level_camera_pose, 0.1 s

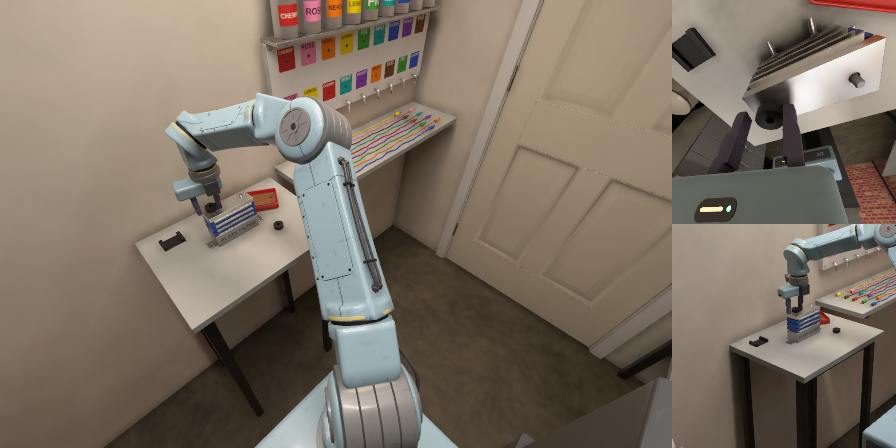R -310 512 606, 0 100 0, 85 0 53, 39. Base. Camera 635, 0 69 72, 100 0 0
R423628401500600500585500553039 B500500500

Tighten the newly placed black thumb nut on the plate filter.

R423628401500600500585500553000
